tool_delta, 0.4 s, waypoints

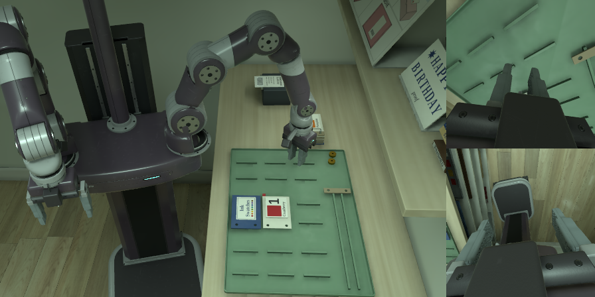R -382 813 654, 0 100 0, -98 0 -18, 94. L 209 1030 1040, 0 100 1, 70 1 -72, 28. Base. Camera 1122, -2 69 73, 100 3 0

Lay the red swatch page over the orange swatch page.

R500500500500500500500 L391542512500499444500 B500500500
